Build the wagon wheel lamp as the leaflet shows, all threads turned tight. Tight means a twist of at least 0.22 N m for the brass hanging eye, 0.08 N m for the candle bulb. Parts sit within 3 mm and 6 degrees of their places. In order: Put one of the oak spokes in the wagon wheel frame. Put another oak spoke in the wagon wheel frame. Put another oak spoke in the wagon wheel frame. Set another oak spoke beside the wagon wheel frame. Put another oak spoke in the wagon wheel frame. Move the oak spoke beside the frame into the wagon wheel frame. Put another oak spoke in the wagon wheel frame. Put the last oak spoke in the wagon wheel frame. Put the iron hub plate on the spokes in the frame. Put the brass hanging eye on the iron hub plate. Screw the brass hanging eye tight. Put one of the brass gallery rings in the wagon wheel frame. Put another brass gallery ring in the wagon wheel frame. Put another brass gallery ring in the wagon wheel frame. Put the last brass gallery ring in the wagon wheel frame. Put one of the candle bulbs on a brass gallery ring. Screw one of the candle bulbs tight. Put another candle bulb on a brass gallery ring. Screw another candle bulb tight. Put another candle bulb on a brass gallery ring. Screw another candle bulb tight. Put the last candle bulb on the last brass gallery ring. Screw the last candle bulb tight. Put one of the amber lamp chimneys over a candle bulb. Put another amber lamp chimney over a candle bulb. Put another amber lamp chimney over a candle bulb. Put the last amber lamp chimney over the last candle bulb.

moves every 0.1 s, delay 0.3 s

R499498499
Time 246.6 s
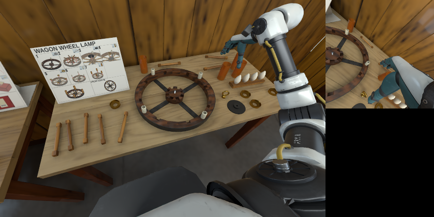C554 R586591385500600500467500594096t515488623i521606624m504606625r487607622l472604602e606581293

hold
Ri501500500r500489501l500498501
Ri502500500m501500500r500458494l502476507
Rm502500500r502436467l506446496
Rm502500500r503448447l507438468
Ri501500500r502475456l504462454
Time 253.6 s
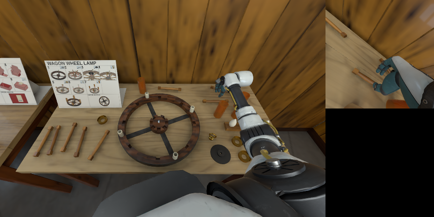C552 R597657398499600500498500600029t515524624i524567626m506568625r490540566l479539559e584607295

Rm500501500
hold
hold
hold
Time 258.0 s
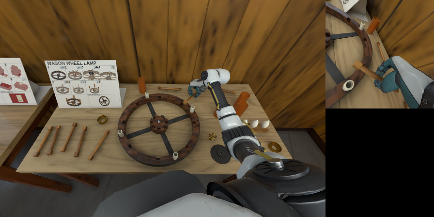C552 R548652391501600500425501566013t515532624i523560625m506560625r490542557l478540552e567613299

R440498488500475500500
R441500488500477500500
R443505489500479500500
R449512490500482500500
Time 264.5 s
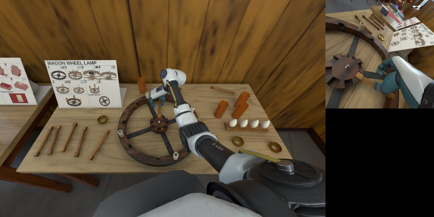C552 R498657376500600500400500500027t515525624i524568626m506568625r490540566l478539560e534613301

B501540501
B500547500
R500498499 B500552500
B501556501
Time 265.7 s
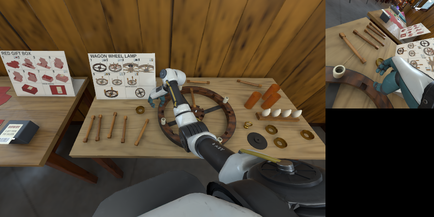C552 R498657376500600500400500500027t515525624i524568626m506568625r490540566l478539560e534613301

B501562500
B501558501
B501553501
B501548500
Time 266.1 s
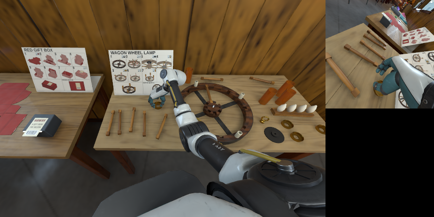C552 R498657376500600500400500500027t515525624i524568626m506568625r490540566l478539560e535613302

B500542500
B500536500
B500529501
B500522500
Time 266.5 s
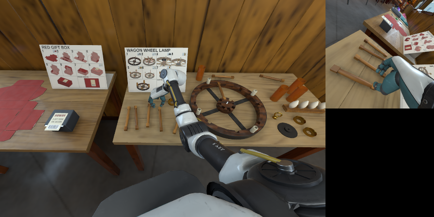C552 R499657376500600500400500500027t515525624i524568626m506568625r490540566l478539560e536613302

B500514500
hold
hold
hold
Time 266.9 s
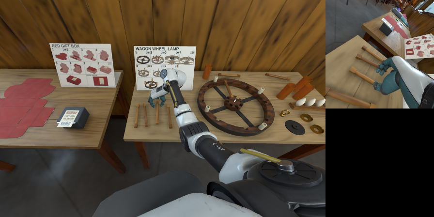C552 R499657376500600500400500500027t515525624i524568626m506568625r490540566l478539560e535613302

hold
hold
hold
hold
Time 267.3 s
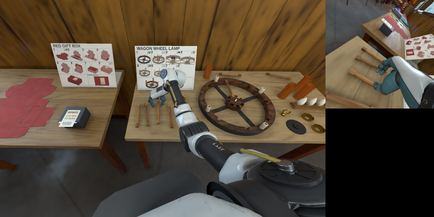C552 R498657376500600500400500500027t515525624i524568626m506568625r490540566l478539560e534613302

hold
hold
R501510499
R502522499
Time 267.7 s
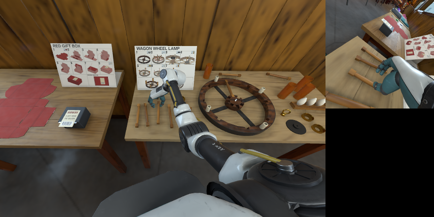C552 R498657376500600500400500500027t515525624i524568626m506568625r490540566l478539560e535613302

R502530499
R502529500
R501526499
R500520499
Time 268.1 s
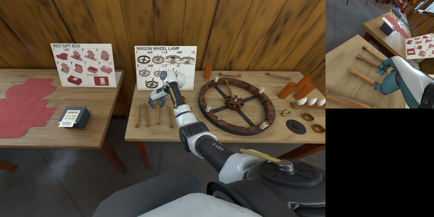C552 R498663376500600500400500500027t515525624i524568626m506568625r490540566l478539560e534613302

R499511499
hold
hold
Ri499500500
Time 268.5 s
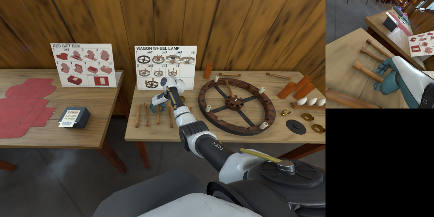C552 R499673376500600500400500500027t515525624i524568626m506568625r490540566l478539560e534612302

hold
Rt500505500i500494500m500495500
hold
Ri500494500m500495500
Rt500504500i500493500m500495500
Rt500504500i500494500m500495500
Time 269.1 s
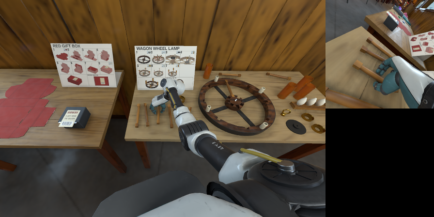C552 R499674377500600500400500500023t515527624i524565626m506565625r490540566l478539560e534612303

Rt500501500m500495500
Rt500502500m500499500
Rt500507498i499495498m500498499r500500499l501500499
Rt501512497i498494498m499497498r500500497l501500497
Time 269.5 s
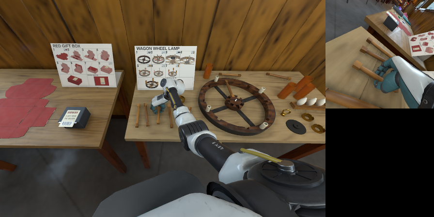C552 R499673377500600500400500500015t515530625i524560626m507561626r490540566l478539560e534612303

hold
R500490499t501512497i499493498m500495498r500500497l501500497
R500476499500502500500m500495498r500500497l501500497
R502460500500506500500
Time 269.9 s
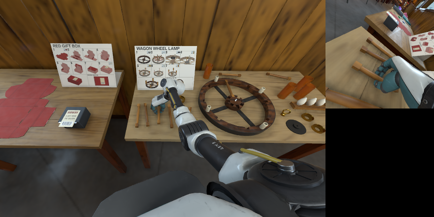C552 R499673377500600500400500500013t515531625i524559626m506560625r490540564l479539557e534612303

R507450500500512500500r500500497l500500498
R520454502500517500500r500500497l500500498
R539468505500520500500
R552483508499522500500t502512497r500501498l500501498
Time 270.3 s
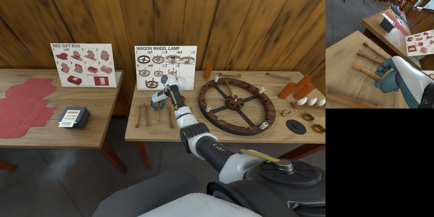C552 R500660377500600500400500508013t515531625i525558626m506559625r490540561l479539555e536615300

R558492510500524500500
R559496511500526500500
R559498510500527500500r500501499l500501499
R558498510500528500500
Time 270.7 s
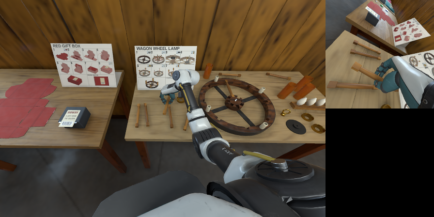C552 R516652379500600500406500533013t515531625i525558626m506559625r490540558l479540553e547618298

R559499509500528499500
R559498510500528499500r499501499l500501499
R558498510500528500500
R559498510500528500500
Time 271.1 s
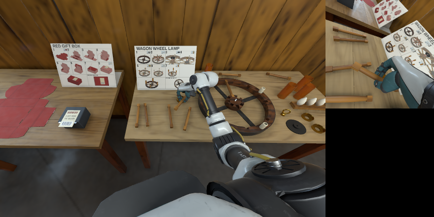C552 R542652384500600500428500570013t515531625i525558626m506559625r491541557l478541551e569618292

R559499510501527499500i498493498r500502499
R559499510501526499500
R558499510500525499500
R555502509500522500500
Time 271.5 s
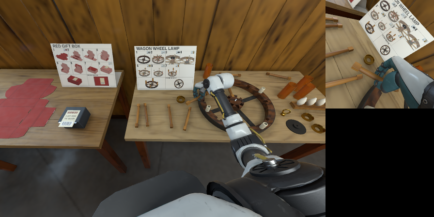C552 R566652389500600500460500591013t515531625i525558626m506559625r490542556l478542551e582614288

R552509509500520500500
R541517506501516499500
R523522503501512499500
R508519500500507499500
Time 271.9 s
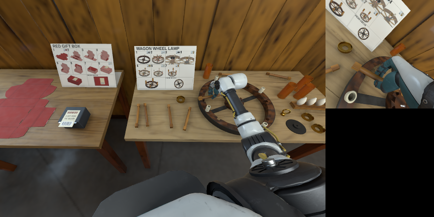C552 R589654393499600500490500600013t515531625i524558626m506559625r490543556l478542551e588609289

R501510499
R499501499
hold
hold
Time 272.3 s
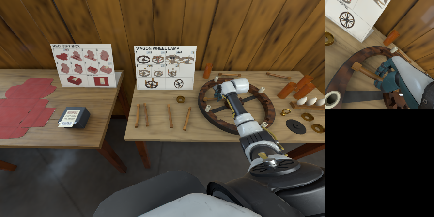C552 R596661394500600500502500600013t515531625i524558626m506559625r490543556l478542551e586610290

R499499500498503501500
R498501501496505501500
R498501501497504501500
R498501500t503512497
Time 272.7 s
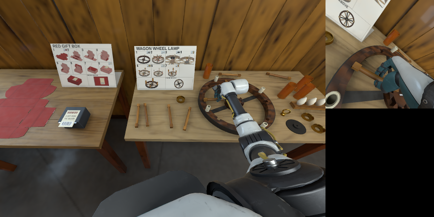C552 R595662394500600500502500600013t515531625i524558626m506559625r490543556l478542551e586610290

R500502499
R500502499
R499501498
hold
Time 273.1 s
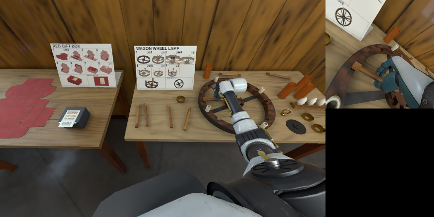C552 R595663395499600496507504600013t515530625i524558626m506559625r490543556l478542551e583610292

hold
hold
R500495499499499498500
R500492499498499497500
